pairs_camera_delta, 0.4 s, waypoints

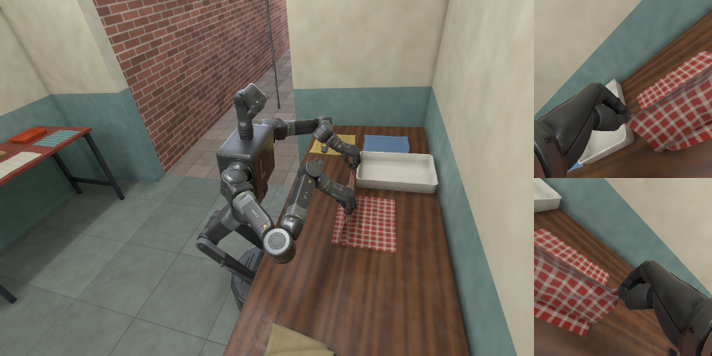R 314 122 1135, 29 83 48, 90 -7 -43, 0, tips 18 53 119, 16 61 126, 4 52 123, -12 50 122, -28 53 109. L 402 -48 1348, 31 78 54, -90 7 43, 0, tips 14 -44 124, 22 -51 126, 4 -50 127, -13 -47 122, -27 -49 110. Base. Camera 986, -13 -80 -58

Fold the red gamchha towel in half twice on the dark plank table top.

R: position x=+49 y=+32 z=+4 rotation rx=+1.0 ry=-2.0 rz=+2.5 thumb thumb_x=+1 thumb_y=+18 thumb_z=-11 index index_x=+3 index_y=-23 index_z=-10 middle middle_x=+1 middle_y=-5 middle_z=-2 ring ring_x=+0 ring_y=+1 ring_z=+0 | L: position x=+50 y=+32 z=+5 rotation rx=+1.1 ry=-2.0 rz=+2.6 thumb thumb_x=+5 thumb_y=-34 thumb_z=-19 index index_x=-4 index_y=+22 index_z=-10 middle middle_x=+0 middle_y=+11 middle_z=-6 ring ring_x=+0 ring_y=+0 ring_z=+0 little little_x=+0 little_y=-1 little_z=+0 | base forward=+0 left=+0 turn_left=+0.0
